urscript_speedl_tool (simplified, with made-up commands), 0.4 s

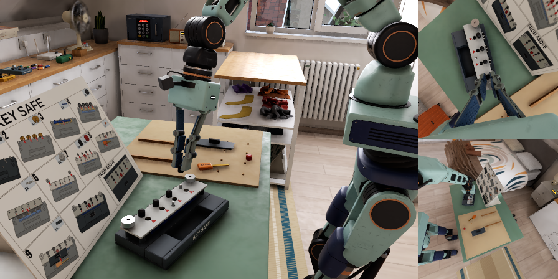R -45 356 700, -14 97 -21, -85 -1 52, 13. Base. Camera 476, 2 40 92, 100 -5 0

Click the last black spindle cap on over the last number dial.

speedl(in_tool([-0.009, -0.002, 0.036, 0.00, 0.00, 0.00]), a=5)
rq_move(242)
set_base([0.000, 0.000, 0.000])
